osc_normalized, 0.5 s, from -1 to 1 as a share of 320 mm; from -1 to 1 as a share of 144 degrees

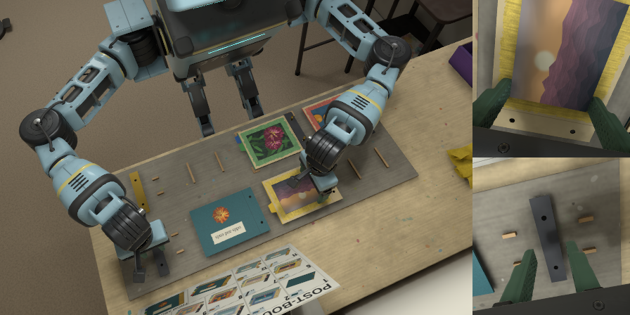R 571 -403 69, 0 0 -100, 1 -100 0, 36. L 565 56 33, 0 1 -100, -100 0 0, 91. Base. Camera 847 -250 954, -43 14 -89, 39 92 -4

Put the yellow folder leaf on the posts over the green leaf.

[0.000, 0.000, 0.000, 0.000, 0.000, 0.000, 0.35, -0.307, -0.005, 0.103, 0.000, 0.000, 0.000, -0.47, 0.000, 0.000, 0.000]
